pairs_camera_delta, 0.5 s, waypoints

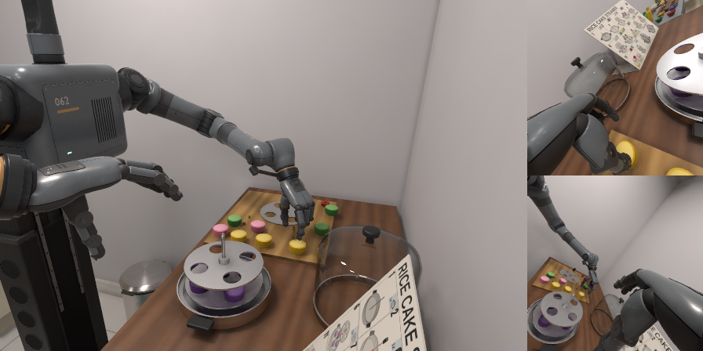R -186 58 440, 34 68 65, 61 -68 41, 96, tips 17 -13 122, 29 106 123, 6 107 125, -18 107 121. L 84 146 873, -2 94 34, -55 -29 78, 39, tips 17 -9 123, 27 -84 125, 6 -44 75, -13 -41 66. Base. Camera 544, 1 -94 -35

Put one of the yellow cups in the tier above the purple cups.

R: position x=+0 y=+0 z=+0 | L: position x=+27 y=+5 z=+28 rotation rx=+0.8 ry=-2.5 rz=-2.1 grip=+1 thumb thumb_x=+0 thumb_y=+0 thumb_z=+0 index index_x=+0 index_y=+0 index_z=+0 middle middle_x=+0 middle_y=+0 middle_z=+0 ring ring_x=+0 ring_y=+0 ring_z=-1 | base forward=+0 left=+0 turn_left=+0.0
